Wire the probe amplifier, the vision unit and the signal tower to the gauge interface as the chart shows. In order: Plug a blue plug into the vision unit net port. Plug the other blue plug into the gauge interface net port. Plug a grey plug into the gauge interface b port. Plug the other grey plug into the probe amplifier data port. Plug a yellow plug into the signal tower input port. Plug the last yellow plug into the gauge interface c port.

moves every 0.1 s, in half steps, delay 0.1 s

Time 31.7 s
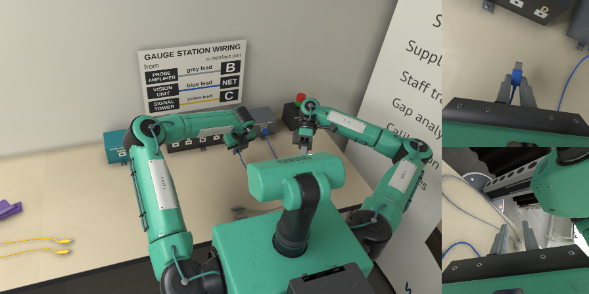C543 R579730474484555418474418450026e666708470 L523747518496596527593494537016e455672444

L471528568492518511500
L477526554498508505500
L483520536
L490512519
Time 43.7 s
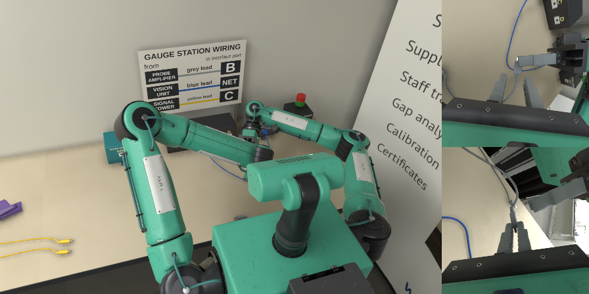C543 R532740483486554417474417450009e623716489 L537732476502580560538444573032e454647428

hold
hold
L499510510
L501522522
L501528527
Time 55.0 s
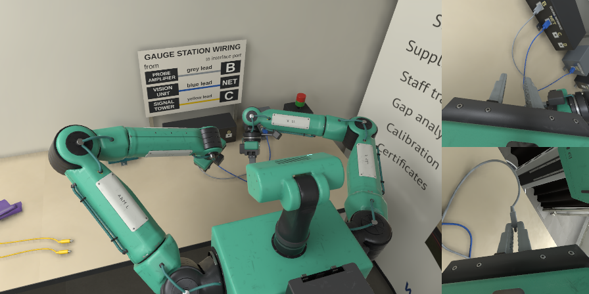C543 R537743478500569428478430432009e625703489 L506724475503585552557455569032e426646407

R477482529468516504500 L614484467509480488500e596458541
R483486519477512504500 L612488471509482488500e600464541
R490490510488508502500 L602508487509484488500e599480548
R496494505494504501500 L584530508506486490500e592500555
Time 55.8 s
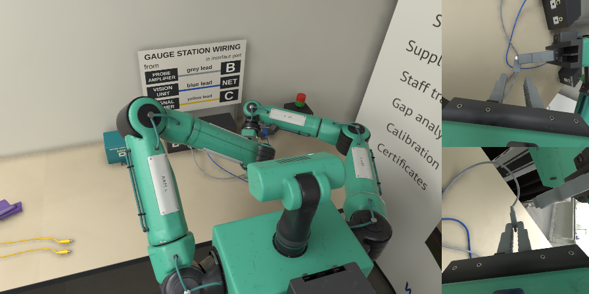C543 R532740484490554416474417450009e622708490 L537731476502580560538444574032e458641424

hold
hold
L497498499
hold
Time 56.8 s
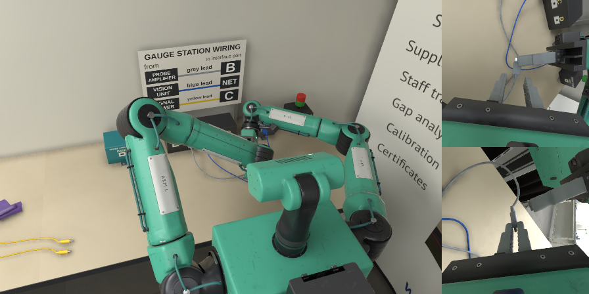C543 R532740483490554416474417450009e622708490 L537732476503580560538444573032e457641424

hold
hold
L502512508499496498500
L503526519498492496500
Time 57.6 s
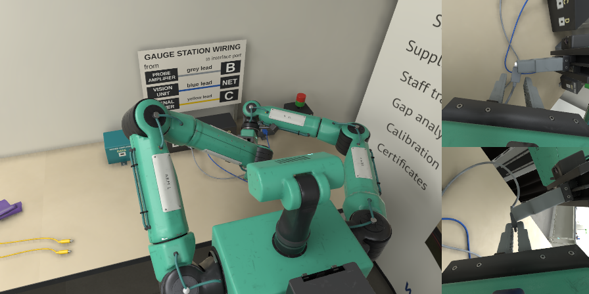C543 R532740483490554416474417450009e622708490 L537739482502581559535444575032e459646430

hold
hold
hold
L499498498502500499468
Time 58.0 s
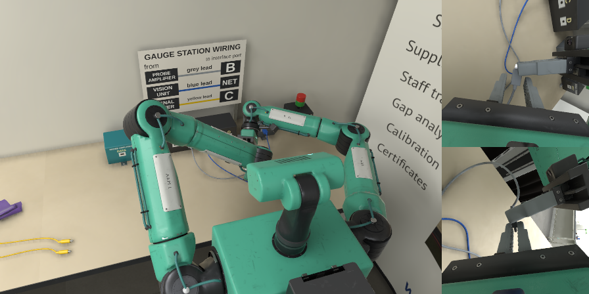C543 R532740483490554416474417450009e622708490 L537740482502581559535444575032e459647430

hold
hold
hold
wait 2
R499498498500500500517
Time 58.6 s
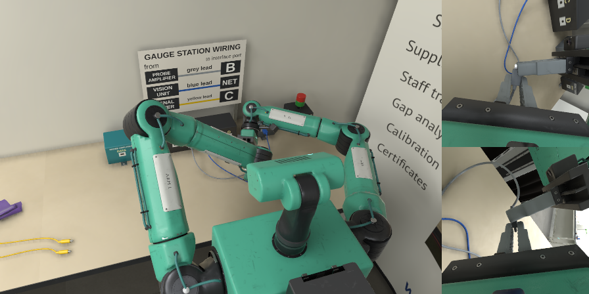C543 R532740483490554416474417450009e622708490 L537740483502580560535443575016e459647430

hold
hold
hold
R498494505
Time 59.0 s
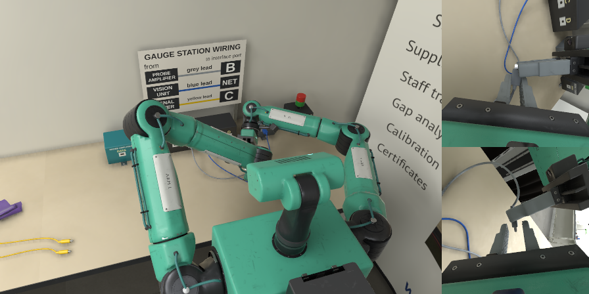C543 R532740483490554416474417450026e622708490 L537740483502580560534443575016e459647430

R497486520
R504478532504500498500
R518472541511500496500
R539476533525502491500e518456495 L490498499499502503500e495498496
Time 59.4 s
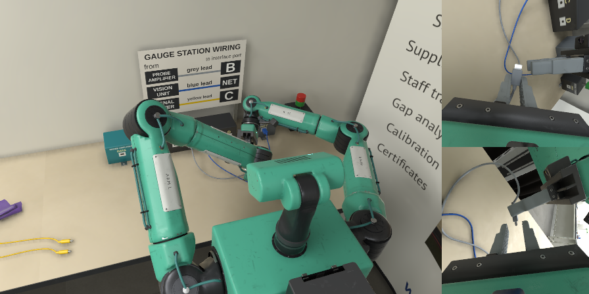C543 R534736490490557418473420447026e621705490 L537740483502580560534443575016e459647430

R561488516538504486500 L473500501496506505500e479498491
R575494504548504483500 L447500506493514508500
R581496501552504483500 L416502514491522512500
R581496501552504483500 L396506518487526514500
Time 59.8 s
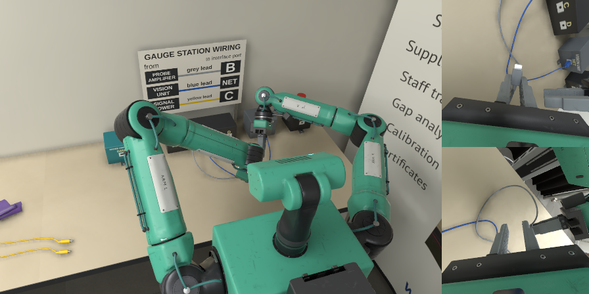C543 R550734493496581442463445425026e635694486 L526740485503583556546450573016e449647426

R583496502551504481500 L384508522486530517500e411520462
R584494504549504482500 L380506522486532519500e416522459
R582492503548504483500 L380504522486532519500e420528462
R572492502540502485500 L380506522486530519500e426532465
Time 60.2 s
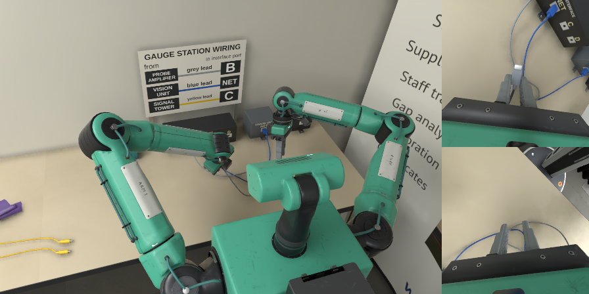C543 R568734494507597475456481413026e652686477 L501742490503589545567465565016e430652417

R553492501530502488500 L380506522486530519500e435534469
R535494501520502491500 L378506523486532519500e443536472
R518496499513500495500 L378506523486532519500e449536473
R508498498505500497500 L378506523486532519500e460534481
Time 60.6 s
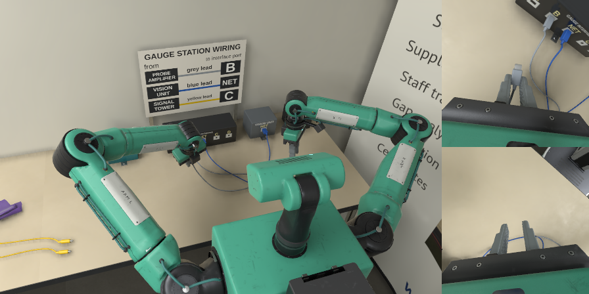C543 R576733494513599492454499411026e658684472 L474744496500594535585482550016e417660410

L378506523486532519500e465536487
R501498497500500500500 L385510527487528518500e463554495
L391520530490524515500
L408528532494516510500
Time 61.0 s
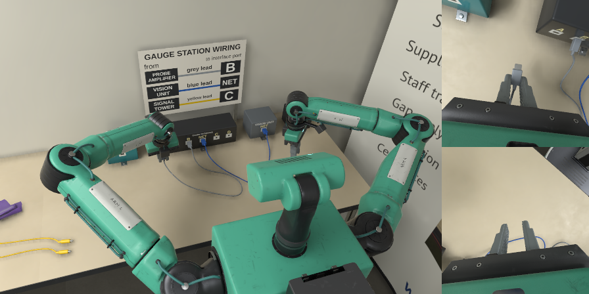C543 R577733494513599493454500411026e658684472 L449747502494597525595497532016e409670408

L436528528
L461522521
L482512512
L491504505
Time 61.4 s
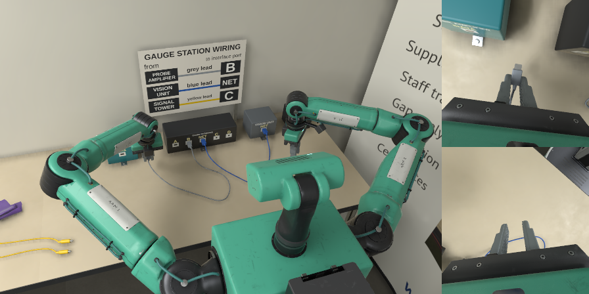C543 R577733494513599493454500411026e658684472 L438752507493597525596500529016e408675410

hold
hold
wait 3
L504498498
hold
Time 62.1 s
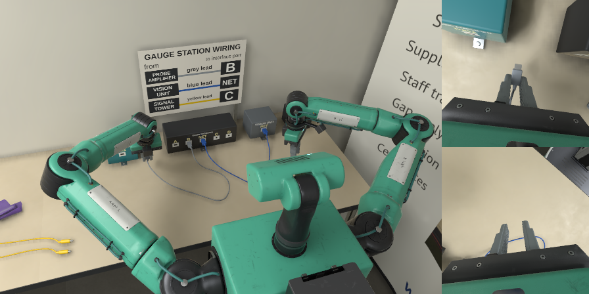C543 R577733494513599493454500411026e658684472 L438752507493597525596500529016e408675410

L502498499
hold
hold
L485500497
L468502495
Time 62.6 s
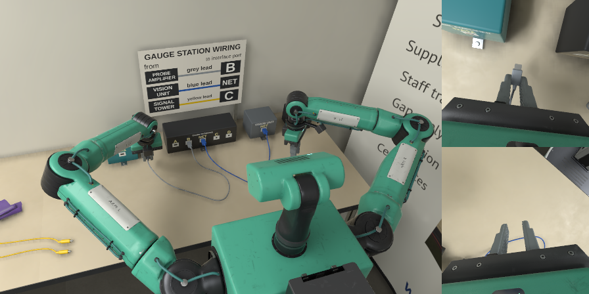C543 R577733494513599493454500411026e658684472 L438752508493597525596500529016e407675410

L444506494
L427508492501500502500
L424510494
L432510496e481534486
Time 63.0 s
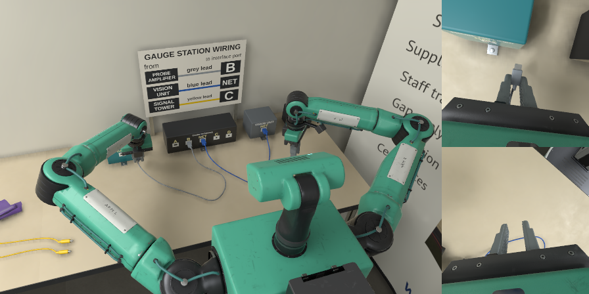C543 R577733494513599493454500411026e658684472 L425754507492597525596500529016e403679405

L449510503501500502500e488530495
L465512510e497524506
L482506510e503514514
R502500499 L491504505e504508511
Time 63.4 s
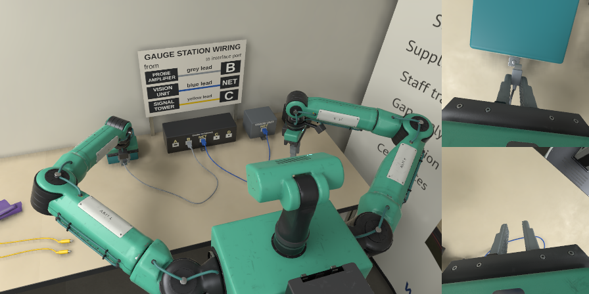C543 R577733494513599493454500411026e658684472 L414757508492596525596500529016e401684404

hold
hold
hold
L498500505
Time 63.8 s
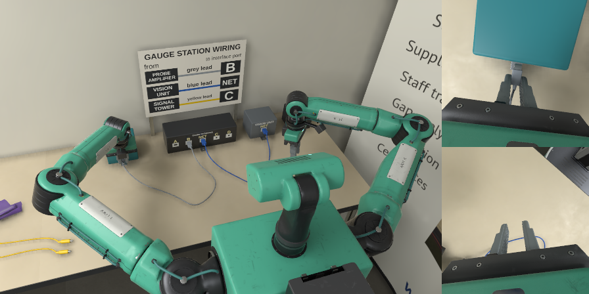C543 R577733494513599493454500411026e658684472 L414757509492596525596501529016e401684405

L496500514503502501500
L495500516
L495498516
L495498516
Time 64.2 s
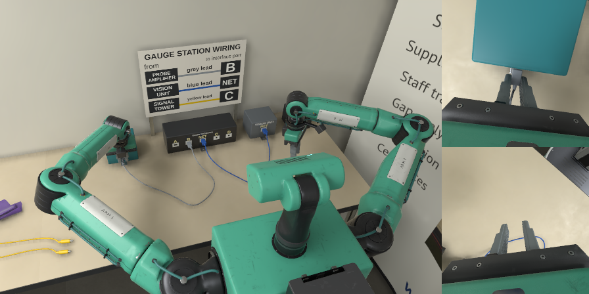C543 R577733494513599493454500411026e658684472 L413757511492596525596501528016e402685407

L493498517
hold
hold
hold
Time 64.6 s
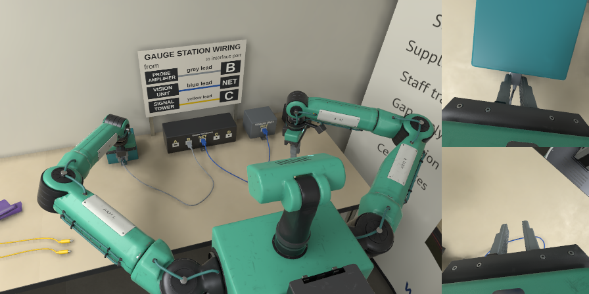C543 R577733494513599493454500411026e658684472 L413757512492597525596500528016e403686408

L498498508
L497498504
L500498500503500501500
L502498495
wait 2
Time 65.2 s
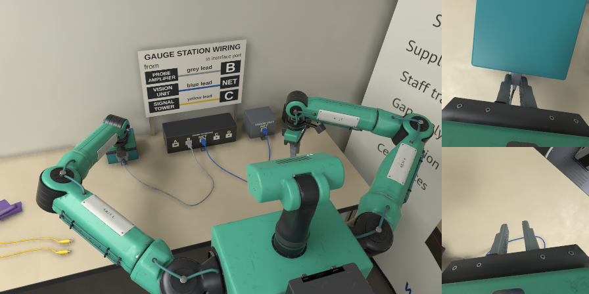C543 R577733494513599493454500411026e658684472 L413757512492596526596501528016e402685407

hold
L503498496500500500516
hold
hold
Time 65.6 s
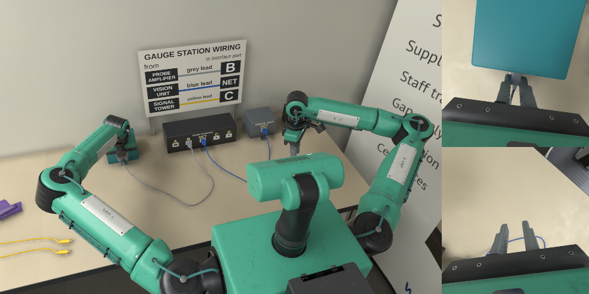C543 R577733494513599493454500411026e658684472 L413758512492596526596501529032e402685407

hold
L501490493
L505474484
L505458468500496500500
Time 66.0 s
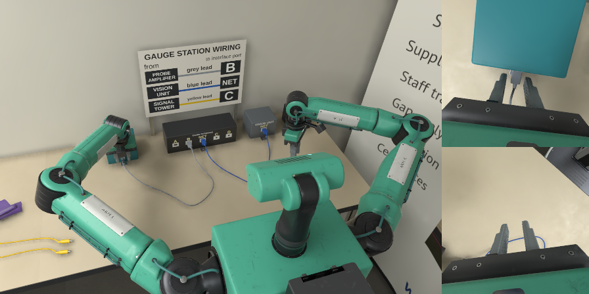C543 R577733494513599493454500411026e658684472 L413756511492596526596501529032e401684405

L502450449499490498500
L487462427498478496500e478478444
L471486406497460495500e473484430
L461504391496450493500e466508421
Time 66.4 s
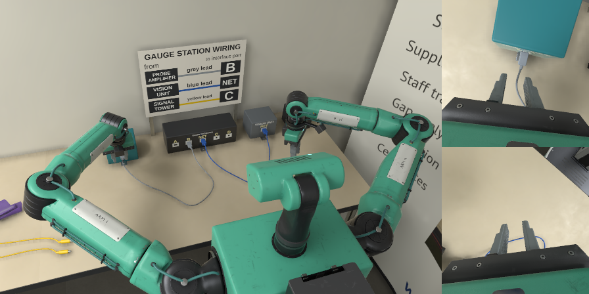C543 R577733494513599493454500411026e658684472 L411748498490596524591499541032e396680392

L458512386494446494500e463530415
L456512387494446494500e466534414
L457512389494446494500
L459512388494446494500
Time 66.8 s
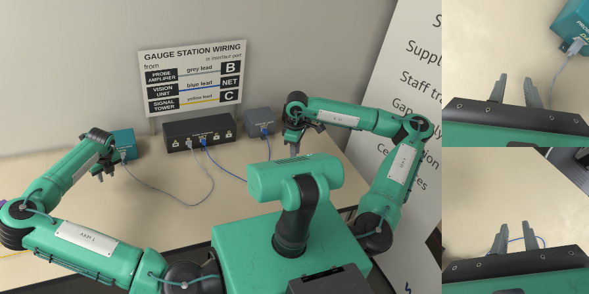C543 R577733494513599493454500411026e658684472 L403750477487597518572497570032e390684376

L461512387494446494500e481550412
L458512386494444494500
L458512386494444494500
L460510390494446494500
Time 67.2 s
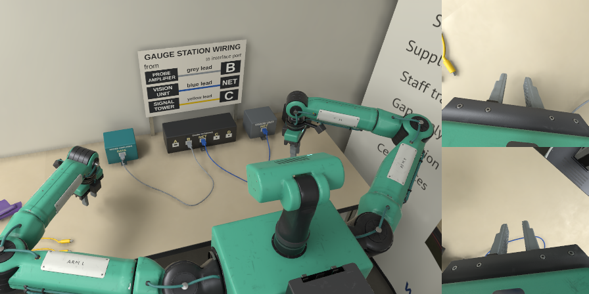C543 R577733494513599493454500411026e658684472 L393753450486599508533497594032e385697350

L461510391494448494500
L465510403495454496500
L474508423495464496500
L483504448496474497500
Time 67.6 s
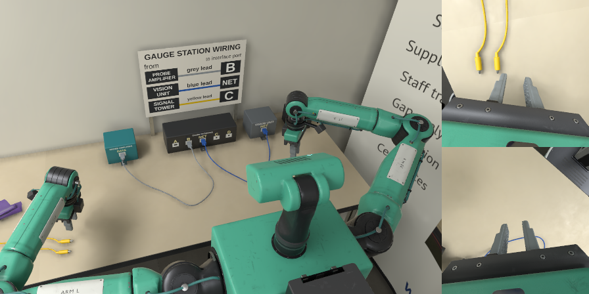C543 R577733494513599493454500411026e658684472 L385756428489599501497499600032e387707333

L490502469497484499500
L496500484499492498500
L500498491
hold
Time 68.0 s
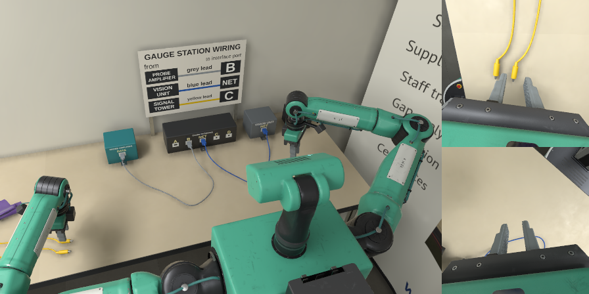C543 R577733494513599493454500411026e658684472 L382757422491600499486500599032e388709329

hold
hold
L510512501499500503493
L518528504
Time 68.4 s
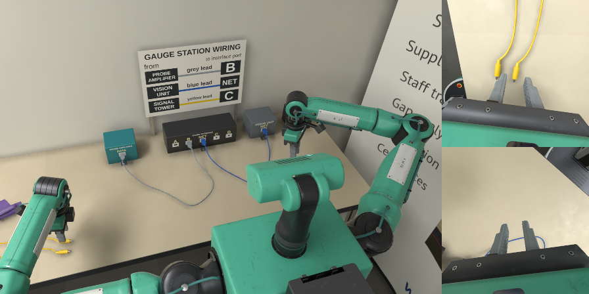C543 R577733494513599493454500411026e658684472 L383758422490600498486500599029e388709329

L517534502
L512532500
L506524499
L502514499
